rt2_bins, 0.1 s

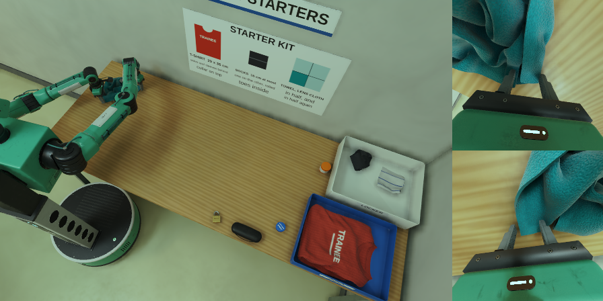R 793 -148 834, 1 2 -100, 16 99 2, 50. L 646 20 840, 1 -1 -100, -93 -37 -1, 52. Base. Camera -298 -999 2303, 47 10 -88, 26 -97 3

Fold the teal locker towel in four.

0 128 128 128 128 128 128 138 128 128 128 128 128 128 141 128 128 128
